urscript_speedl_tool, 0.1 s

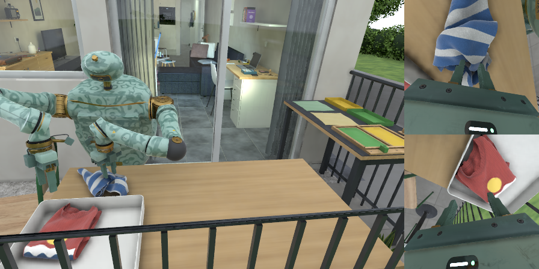R -486 517 661, 3 99 -16, 80 -12 -59, 70. L -368 616 878, 0 100 5, 59 -4 81, 30. Base. Camera 1461, 2 43 90, 100 -4 0

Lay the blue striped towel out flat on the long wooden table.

speedl(in_tool([0.000, 0.000, 0.000, 0.00, 0.00, 0.00]), a=5) # right
rq_move(92) # right
speedl(in_tool([-0.005, 0.004, 0.051, 0.00, 0.00, 0.00]), a=5) # left
rq_move(189) # left
set_base([0.000, 0.000, 0.00])
